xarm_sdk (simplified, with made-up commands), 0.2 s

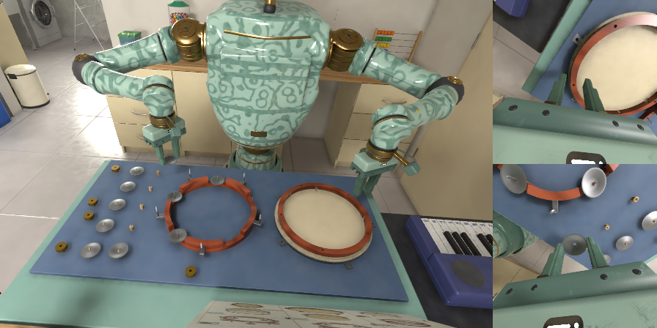R 347 -272 97, 0 0 -100, 79 -62 0, 41. L 430 295 97, 0 1 -100, 42 -91 -1, 32. Base. Camera 991 -29 603, -78 -1 -62, -5 100 5
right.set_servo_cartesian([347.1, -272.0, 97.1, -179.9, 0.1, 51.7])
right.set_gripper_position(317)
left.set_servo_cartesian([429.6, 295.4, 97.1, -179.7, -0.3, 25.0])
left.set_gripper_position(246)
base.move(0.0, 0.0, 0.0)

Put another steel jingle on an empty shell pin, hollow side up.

right.set_servo_cartesian([368.4, -214.8, 97.6, -180.0, 0.0, 51.8])
right.set_gripper_position(240)
left.set_servo_cartesian([429.9, 295.6, 97.0, -179.7, -0.3, 25.0])
base.move(0.1, 0.0, 0.0)
